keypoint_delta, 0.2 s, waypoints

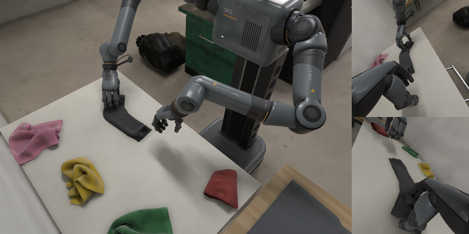R -277 808 840, 0 99 -11, -1 -11 -99, 62, tips 17 5 124, 27 83 125, 6 85 125, -16 85 121. L -22 738 617, 8 100 -5, 87 -10 -48, 34, tips 17 -22 124, 26 -73 125, 6 -72 124, -15 -73 121. Base. Camera 953, 0 74 67, 100 0 0

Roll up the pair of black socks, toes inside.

R500501503500500486500500507t500506500i500496500m500495500r500495500 L499500500497501502505500498t500500500i500500500m500500500r500499500 B500500500
